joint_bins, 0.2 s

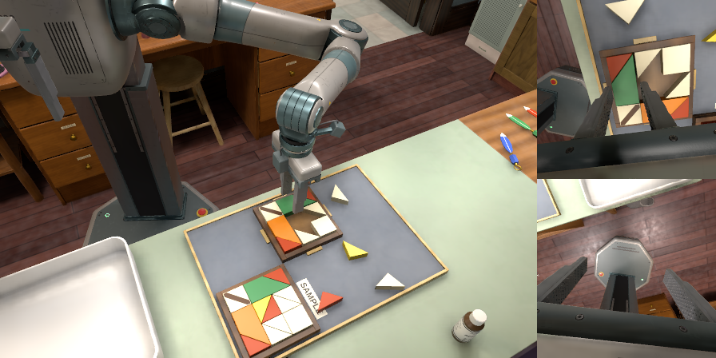R joints 109 11 -72 121 -63 98 -65, 361 24 319, 0 0 -100, 0 -100 0, 128. L joints -22 74 25 127 79 -100 143, 366 523 54, 0 0 -100, 92 40 0, 47. Torso joints 724. Base. Camera 923 447 776, -65 3 -76, 4 100 0

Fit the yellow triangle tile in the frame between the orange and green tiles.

128 128 128 128 128 128 128 255 134 139 118 109 133 139 86 79 128 128 128 128
